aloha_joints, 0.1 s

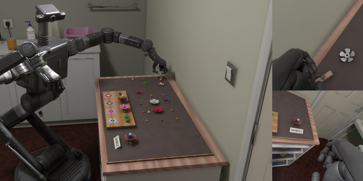R joints 136 81 -91 123 -89 90 -138, 399 -341 261, 0 0 -100, 100 0 0, 14, tips 17 27 106, 18 67 108, 6 43 74, -10 40 66, -21 39 60. L joints 114 77 -114 76 -94 47 -165, 545 574 55, -1 0 -100, -98 -22 0, 12, tips 17 -28 106, 17 -66 107, 7 -44 74, -10 -40 66, -21 -39 59. Torso joints 203. Base. Camera 1296 -1310 893, -40 81 -43, 89 45 2
[1.995, 1.338, -1.994, 1.331, -1.634, 0.825, -2.878, 0.13, 0.017, -0.028, 0.106, 0.017, -0.066, 0.107, 0.007, -0.044, 0.074, -0.010, -0.040, 0.066, -0.021, -0.039, 0.059, 2.378, 1.412, -1.591, 2.142, -1.561, 1.571, -2.410, 0.14, 0.017, 0.027, 0.106, 0.018, 0.067, 0.108, 0.006, 0.043, 0.074, -0.010, 0.040, 0.066, -0.021, 0.039, 0.060, 0.203, 0.000, 0.000, 0.000]

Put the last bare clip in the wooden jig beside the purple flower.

[1.948, 1.314, -1.999, 1.287, -1.607, 0.774, -2.899, 0.13, 0.017, -0.028, 0.106, 0.017, -0.066, 0.107, 0.007, -0.044, 0.074, -0.010, -0.040, 0.066, -0.021, -0.039, 0.059, 2.378, 1.412, -1.590, 2.142, -1.561, 1.572, -2.410, 0.14, 0.017, 0.027, 0.106, 0.018, 0.067, 0.108, 0.006, 0.043, 0.074, -0.010, 0.041, 0.066, -0.021, 0.039, 0.060, 0.203, 0.000, 0.000, 0.000]
